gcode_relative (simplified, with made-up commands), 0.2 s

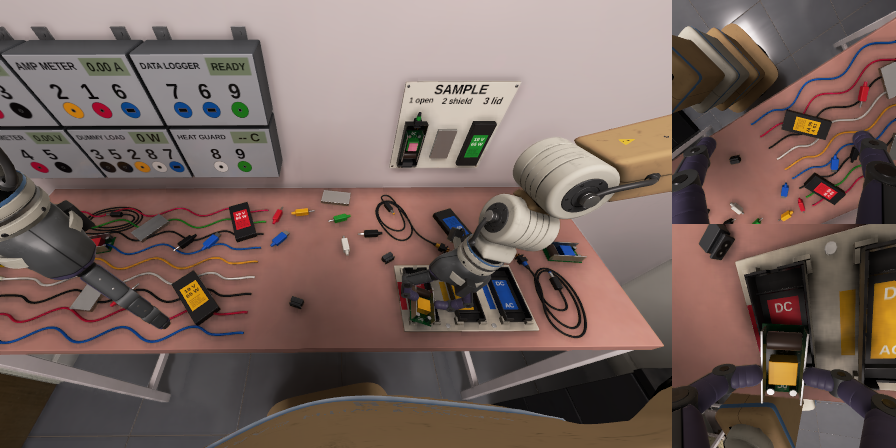R 261 -218 35, -2 29 -96, -37 -89 -27, 33, tips 0 -26 130, 0 24 130. L 287 231 209, 0 0 -100, 64 76 0, 126, tips 0 75 146, 0 -74 147. Base. Head -10 51. Camera 91 -14 530, 62 -11 -78, -18 -98 0

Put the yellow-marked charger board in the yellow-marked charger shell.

T1 G91 G1 X-0.1 Y-0.3 Z9.1 A0.0 B0.0 C0.0 S18.2
